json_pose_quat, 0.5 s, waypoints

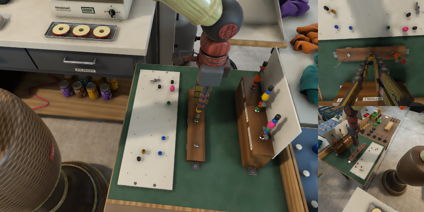R 698 5 119, 0 0 -100, 26 97 0, 14. Camera 514 -365 665, 9 57 -82, 99 -16 -1
{"arm": {"position": [0.698, 0.005, 0.119], "rotation": [0.001, 0.132, 0.991, -0.001], "gripper": 0.014}}

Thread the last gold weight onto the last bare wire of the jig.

{"arm": {"position": [0.691, 0.007, 0.120], "rotation": [0.002, 0.133, 0.991, -0.004], "gripper": 0.022}}
